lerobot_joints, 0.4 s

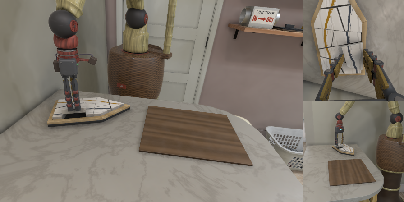R joints -4 21 34 88 -1 37 54, 604 37 82, 0 -1 -100, 77 64 -1, 54. Torso joints 296. Base. Camera 1044 516 432, -82 -30 -48, -39 92 9
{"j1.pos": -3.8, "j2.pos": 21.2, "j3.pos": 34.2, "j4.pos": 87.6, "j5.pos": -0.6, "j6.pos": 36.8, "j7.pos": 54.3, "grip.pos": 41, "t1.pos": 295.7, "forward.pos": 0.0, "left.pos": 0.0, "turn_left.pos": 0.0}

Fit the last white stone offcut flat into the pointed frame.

{"j1.pos": -3.7, "j2.pos": 23.4, "j3.pos": 30.2, "j4.pos": 90.3, "j5.pos": -1.0, "j6.pos": 35.9, "j7.pos": 55.0, "grip.pos": 37, "t1.pos": 295.8, "forward.pos": 0.2, "left.pos": 0.1, "turn_left.pos": 0.0}
